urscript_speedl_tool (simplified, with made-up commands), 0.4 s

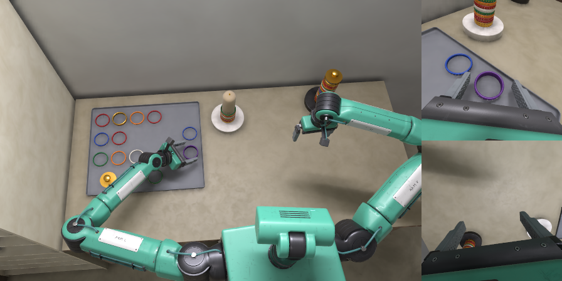R 358 1210 566, 0 100 0, -99 0 -15, 110. L -98 1473 616, 68 58 45, 56 0 -83, 84. Base. Camera 2281, 0 91 41, 100 0 0

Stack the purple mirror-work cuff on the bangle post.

right: speedl(in_tool([0.000, 0.000, 0.000, 0.00, 0.00, 0.00]), a=5)
right: rq_move(0)
left: speedl(in_tool([-0.040, -0.003, 0.053, 0.00, 0.00, 0.00]), a=5)
left: rq_move(60)
set_base([0.000, 0.000, 0.000])
